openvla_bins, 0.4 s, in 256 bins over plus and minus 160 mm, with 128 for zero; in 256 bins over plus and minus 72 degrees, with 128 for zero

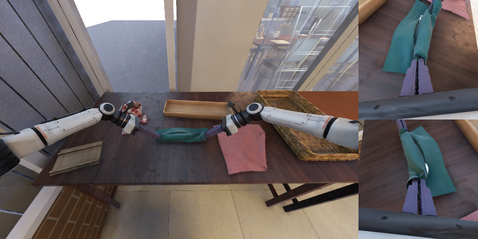R 125 87 618, -76 46 47, 33 -35 88, 4. L -112 88 621, 76 47 46, 32 34 -88, 3. Base. Head 0 45. Camera 532, 0 -71 -70

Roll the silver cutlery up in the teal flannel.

128 127 131 90 152 151 0 129 127 131 90 104 105 0 128 128 128 128 128
